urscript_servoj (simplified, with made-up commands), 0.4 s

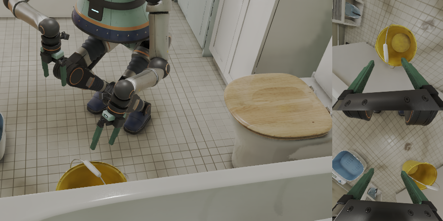R joints 67 8 -78 88 -113 97 -104, 411 16 556, 0 0 -100, 0 100 0, 80. L joints 21 21 3 88 27 -89 75, 523 340 491, 37 -10 -92, -90 20 -38, 80. Torso joints 43. Camera 1255 916 1527, -67 -32 -67, -52 85 11
right: servoj([1.1716, 0.1441, -1.3670, 1.5301, -1.9737, 1.6873, -1.8197])
right: rq_move(0)
left: servoj([0.3643, 0.3659, 0.0552, 1.5404, 0.4698, -1.5526, 1.3047])
left: rq_move(0)
set_torso([0.043])

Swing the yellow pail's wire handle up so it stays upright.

left: servoj([0.3645, 0.3691, 0.0582, 1.5488, 0.4739, -1.5644, 1.3058])
